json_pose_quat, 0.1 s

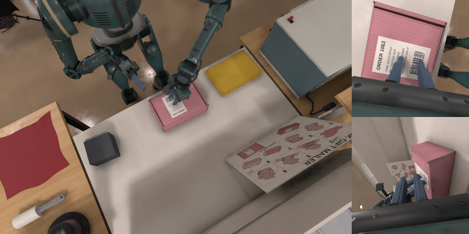R 403 -50 1002, 95 19 -24, -25 2 -97, 16. L 501 47 954, 0 -35 -94, -100 1 -1, 30. Base. Camera 845 -88 1826, -29 11 -95, 48 87 -4
{"right": {"position": [0.403, -0.050, 1.002], "rotation": [0.488, -0.594, 0.519, -0.373], "gripper": 0.016}, "left": {"position": [0.501, 0.047, 0.954], "rotation": [0.126, 0.691, -0.701, 0.129], "gripper": 0.030}, "base": [0.000, 0.000, 0.000]}

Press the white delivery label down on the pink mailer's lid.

{"right": {"position": [0.420, -0.073, 1.008], "rotation": [0.480, -0.598, 0.528, -0.365], "gripper": 0.027}, "left": {"position": [0.501, 0.059, 0.981], "rotation": [0.124, 0.691, -0.701, 0.125], "gripper": 0.060}}
